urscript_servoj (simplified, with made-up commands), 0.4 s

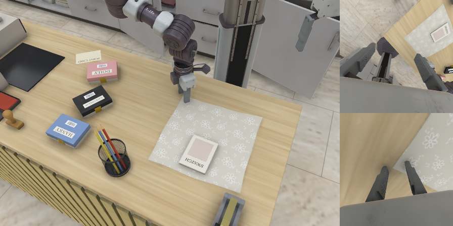R joints 60 75 -79 127 -78 -19 38, 326 -374 3, 3 0 -100, 98 21 3, 42. L joints 143 -12 -137 79 -35 61 -170, 512 -55 342, 0 0 -100, 0 -100 0, 104. Torso joints 807. Camera 1023 -510 795, -62 7 -78, 16 99 -4
right: servoj([1.0459, 1.3066, -1.3867, 2.2192, -1.3657, -0.3239, 0.6553])
right: rq_move(152)
left: servoj([2.5026, -0.2101, -2.3992, 1.3829, -0.6150, 1.0626, -2.9731])
left: rq_move(0)
set_torso([0.807])

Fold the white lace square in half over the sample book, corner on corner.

right: servoj([1.0342, 1.3054, -1.3879, 2.2056, -1.3525, -0.3305, 0.6416])
left: servoj([2.4992, -0.2144, -2.4019, 1.3754, -0.6146, 1.0665, -2.9744])
